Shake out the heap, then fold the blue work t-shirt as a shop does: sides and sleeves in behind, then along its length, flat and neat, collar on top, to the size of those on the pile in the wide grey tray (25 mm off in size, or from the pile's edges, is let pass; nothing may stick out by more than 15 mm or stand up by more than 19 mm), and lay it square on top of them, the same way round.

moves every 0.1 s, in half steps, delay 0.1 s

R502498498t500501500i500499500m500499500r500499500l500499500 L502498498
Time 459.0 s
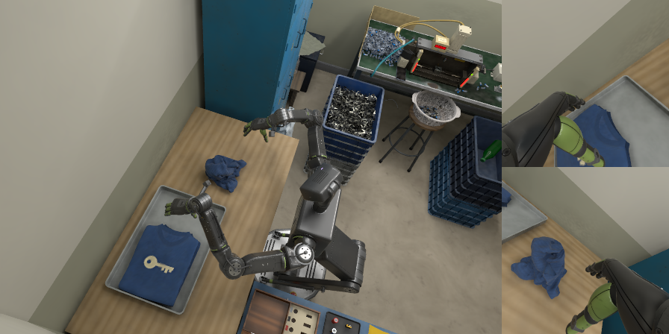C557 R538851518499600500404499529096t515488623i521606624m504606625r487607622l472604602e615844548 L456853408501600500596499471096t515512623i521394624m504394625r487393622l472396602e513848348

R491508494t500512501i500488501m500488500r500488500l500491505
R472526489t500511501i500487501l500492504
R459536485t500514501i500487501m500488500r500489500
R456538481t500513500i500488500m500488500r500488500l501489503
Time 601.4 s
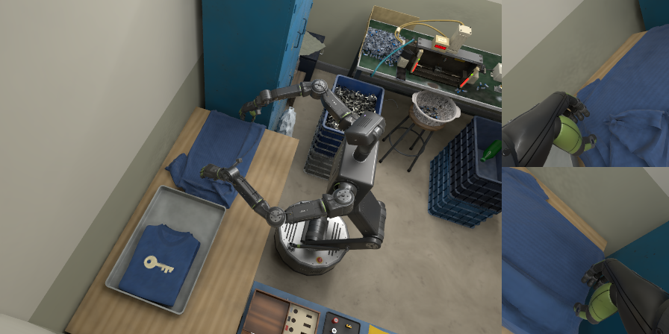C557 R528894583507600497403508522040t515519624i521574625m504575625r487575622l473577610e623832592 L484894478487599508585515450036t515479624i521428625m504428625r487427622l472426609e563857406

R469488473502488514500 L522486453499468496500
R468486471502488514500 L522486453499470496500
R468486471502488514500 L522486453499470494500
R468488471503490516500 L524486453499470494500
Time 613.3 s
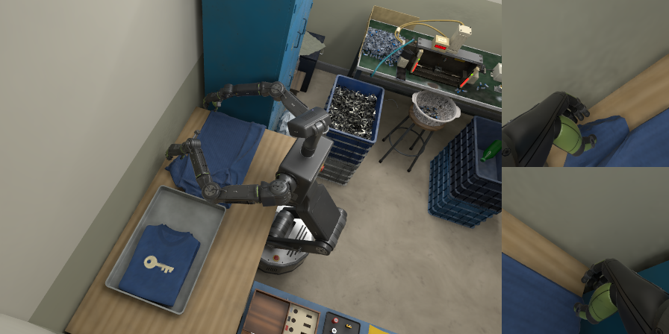C557 R472909612498600501406497535040t515519624i521574625m504575625r487575622l473577610e567840587 L432909518496600501595504470036t515479624i521428625m504427625r487427622l472426609e489863439

R502534500499500496500 L492536499499500496500
R504522497 L496522499
R504506497
hold
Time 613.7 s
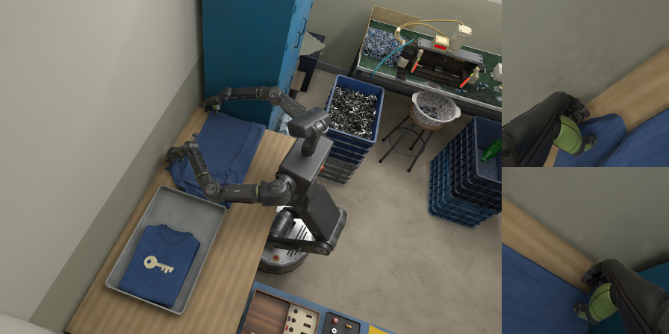C557 R471916612500600500406500535040t515519624i521574625m504575625r487575622l473577610e565844586 L430916518498600500595502470036t515479624i521428625m504427625r487427622l472426609e490865441

hold
hold
hold
R502498498498500498500 L502498498500500498500
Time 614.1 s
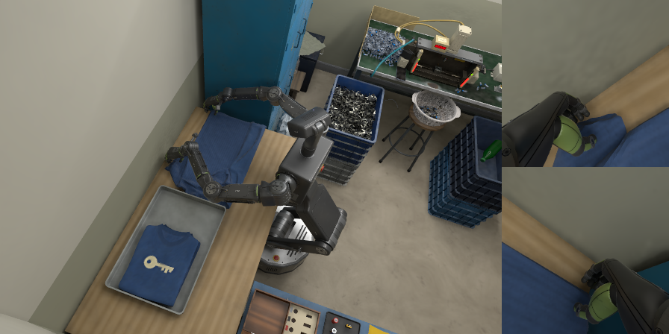C557 R472916612500600501406500535040t515519624i521574625m504575625r487575622l473577610e565844586 L430916518498600500595502470036t515479624i521428625m504427625r487427622l472426609e490865441

R502500498497500496500 L502500500499500496500
R502502498499500494500 L500502500499500494500
R501502496499500494500 L500502500499500492500
R501502496497500494500 L502502498
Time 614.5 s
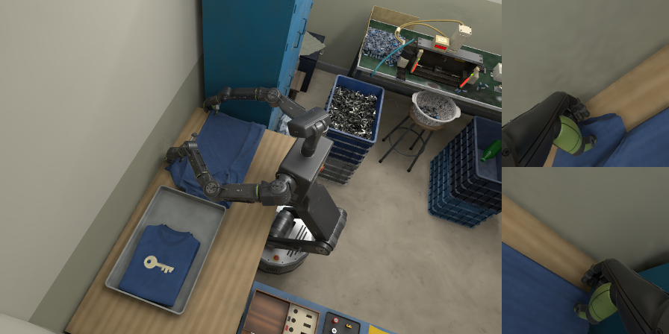C557 R471917612503600499407504535040t515519624i521574625m504575625r487575622l473577610e563846584 L430917518502600499595498470036t515479624i521428625m504427625r487427622l472426609e490864443

R504502499 L502502498
R504502499 L502504498
L504502499
R504502497 L504502499
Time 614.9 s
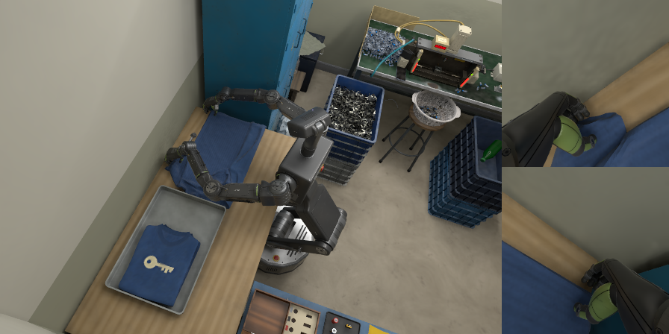C557 R471917612505600498407505535040t515519624i521574625m504575625r487575622l473577610e563848583 L430918518503600499595497470036t515479624i521428625m504427625r487427622l472426609e490865443

R504504497 L502502500
R506504497 L502502500
L502502500
L502504500
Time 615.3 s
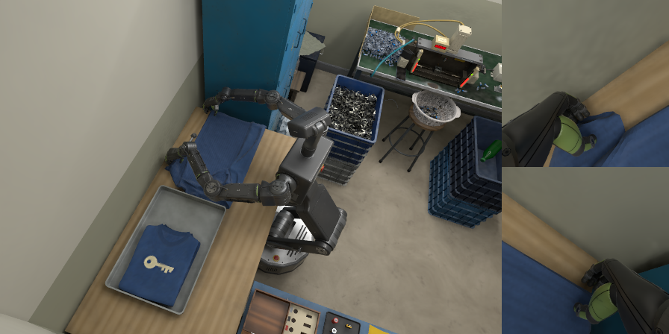C557 R471918612504600498407505535040t515519624i521574625m504575625r487575622l473577610e563849583 L430919518503600499595497470036t515479624i521428625m504428625r487427622l472426609e490865444

L502504500
Rt500503500i500499500r500495500l500495500 Lt500496500i500502500m500501500r500506500l500506500
R508504497t501510499i500495500m500498500 L504504497t501489498i500505499m500502500
Rt501518496i500491498m500496499 Lt502480495i500510498m500505499
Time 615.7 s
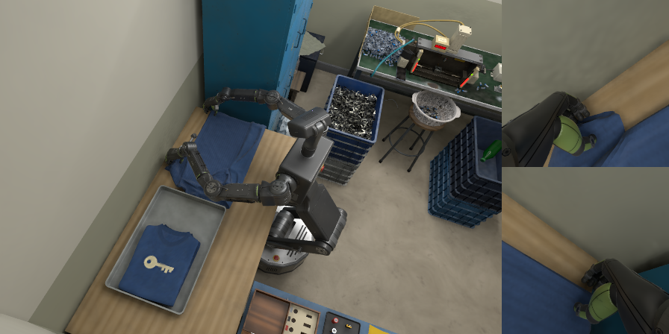C557 R472918612504600498407504535037t515522624i521574625m504575625r487571622l473573610e563849583 L430919518503600500595497470031t515475624i521430625m504429625r487432622l472430609e490866444

R509504496t502527491i500484496m500492498r500498500l500498500 Lt503472490i499515496m501508498r500503500l500502500
R509504496t502521493i500487497m500492498r500497500l500497500 L504502497t503475490i499514496m501508498l500502500
R509500496t502518493i499489497m500492499r500496500l500496500 L506502497t501484494i500510497m500507499r500503500l500503500
R509498496t501511496i499492498m500493499r500495500l500495500 Lt501487495i500510497m500505499r500504500l500504500
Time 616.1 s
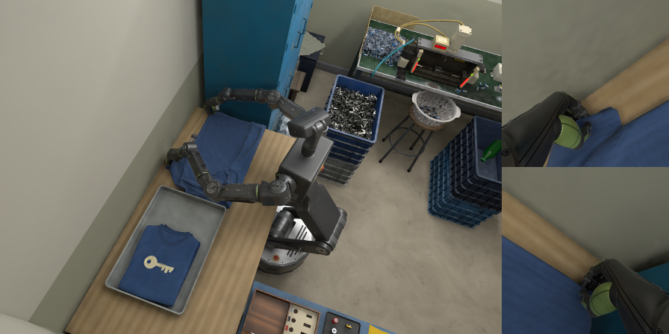C557 R473918611505600498407505535001t517547617i521560622m504565623r487567622l473570610e564848585 L430920518503600499595497470001t517455618i520439623m504437623r487435622l472433609e490866443

R509498496t501510496i499491498m500494500r500495500l500495500 Li500511497m500505500r500504500l500504500
R508500497t502511495i500489497m500495499r500496500l500495500 L504502497t501486494i499513496m500506499r500504500l500504500
R508502497t502512495i500487497m500496500r500496500l500496500 L504504497t501487494r500503500l500503500
R508504497t502513494i500487496m500496499r500496500l500496500 L504504497t501484493i500515495m500506498r500503500l500503500
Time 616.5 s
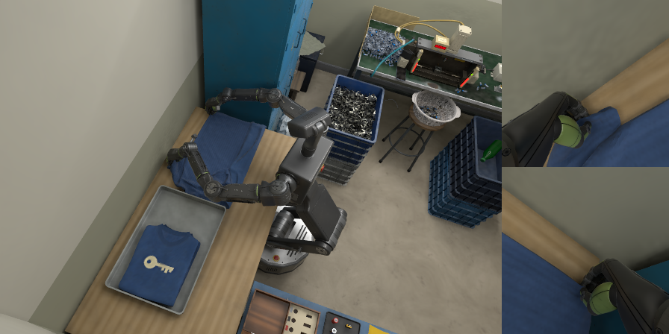C557 R474918611504600498407505535000t517548618i521560623m504559622r487562622l473564610e565847586 L431920518503600500595498470000t517454619i520439624m504440623r487440622l472438609e490866443

R507504495t502514494i499486496 L504504497498500498500i500516495r500503500l500503500
R509504494t502515493i499485495m500496500r500497500l500497500 L506504497t502483492
R509506494i499484495 Li499517494m500506498
R509506496t502516492i500483494m501496499r500497500l500497500 Lt501482491i499518494m500507498r500502500l501502500
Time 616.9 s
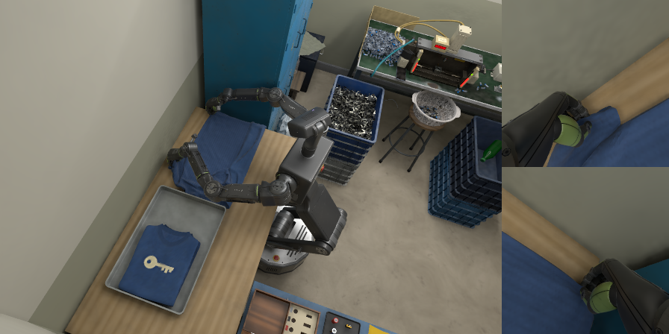C557 R474918611504600498407504535000t516549619i520561625m504557623r487558622l473560610e567846587 L431919518503600499595497470000t517453620i521438625m504441623r487442622l472441609e490866443

R509506496i500482494m501496499r500497500 L506506497
R509506496t502517491l500498500 L506504497
R508504497t502517491i499482493m500495498l500498500 Lt502481490i499519493m501507498r500502499l500501500
Rt502518491i499481493m500495498r500499500 Lt502480490l500501500
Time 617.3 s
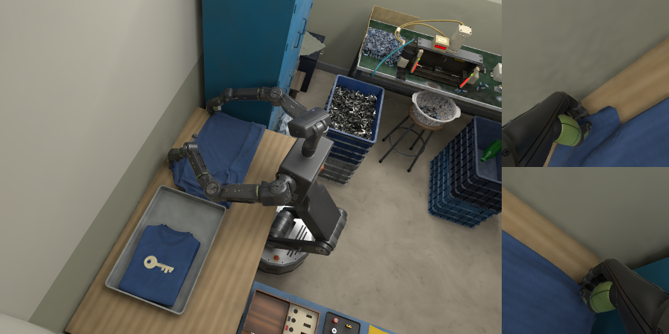C557 R475918611504600498407504535000t517549619i521560625m504556623r487555622l472557610e567846588 L431919518503600499595497470000t517454620i521439625m504442624r487444622l473442609e490866443

Rr500499500 Li499520493
Rm500495498l500499500 Lm500507497l500501500
Rt502518490i498481493m500495498r500498500 Lt502479489r500501500l500501500
Ri497480492l500499500 Li500521492m500508497r500502500l500502500
Rt502519490m501495498 Lt502478489
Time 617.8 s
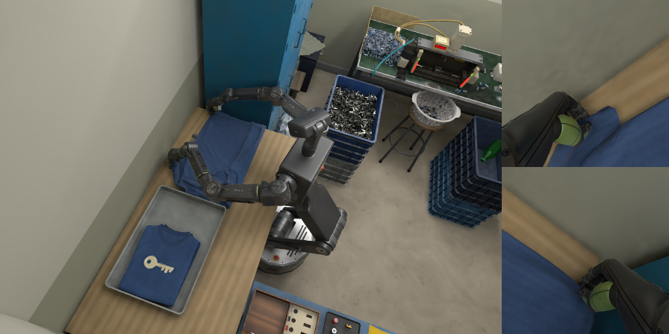C557 R475918611504600498407505535000t517549620i523560626m504555623r487554622l472556610e567846588 L432919518503600499595497470000t517454621i519439626m504443624r487446621l473444609e490866443

Rl500499500
hold
Ll500501500
Rm500494498r500499500 Li501522492
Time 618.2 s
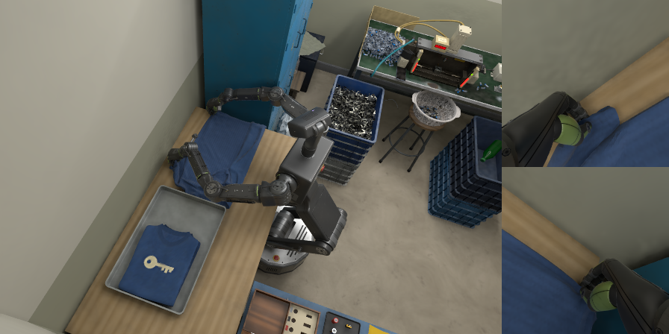C557 R475918610504600498407505535000t516550620i521560626m504555624r487553622l472555610e567846588 L432919518503600500595497470000t516454621i518439626m503443625r487447621l473445609e490866443

R504504499502500500500 L501504496
R504500499502500502500l500499500 L501498496501500506500t503477488m501508496r500501500
R506496499505500505500t503520489i499479492 L501490496502500514500
R506490499506500509500 L502480498505500515500
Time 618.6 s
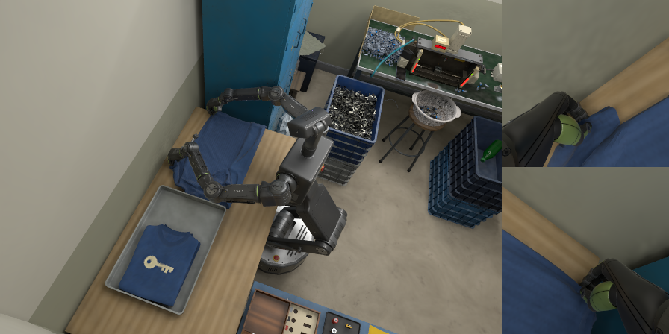C557 R475918610502600500406502535000t516549620i520560626m504554624r487552622l472554610e569845589 L431919518498600500595502470000t516454621i518439626m503444625r487448621l473446609e490867441

R508486499506500511500 L502474500505500517500i502522491
R508484497504500509500r500499500 L498474502505500517500m501508496
R506486497504500509500m501494497l500499500 L496476503505500515500
R504488497504500509500i501478491 L495476505504500513500
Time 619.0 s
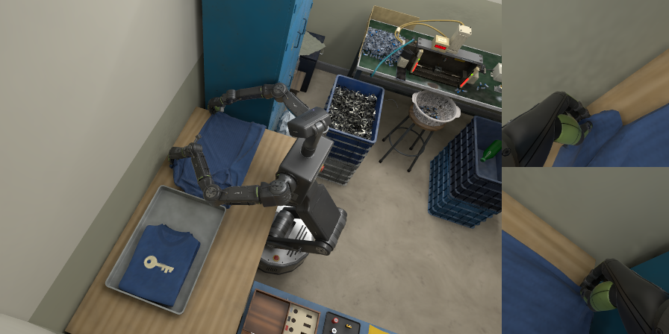C557 R476915610495600503407494535000t515549620i518560626m503554624r487551622l472554610e573841592 L430914519486599504594514470000t519454621i523439626m504445624r487448621l473446609e490867437

R506490497504500509500 L495474505504500513500r500501500l500501500
R506488497504500509500 L494474503505500515500
R506488497503500508500 L494476503505500515500
R506490499 L496484501504500509500
